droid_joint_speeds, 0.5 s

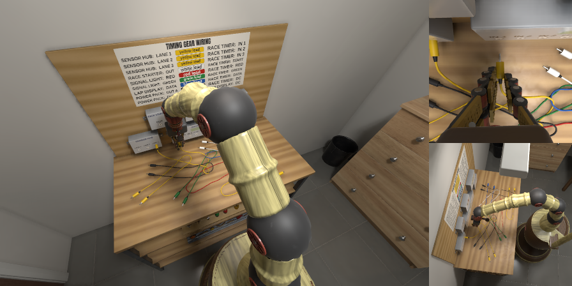R joints -10 17 25 83 -2 45 11, 680 112 91, 17 0 -99, 2 -100 0, 13. Torso joints 66. Base. Head -22 48. Camera 51 165 776, 62 -25 -74, -37 -93 0

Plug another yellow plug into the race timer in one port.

[0.00, 0.06, 0.00, -0.05, 0.00, -0.02, 0.00, 1.00, 0.000, 0.000, 0.000, 0.000, 0.00, 0.00]
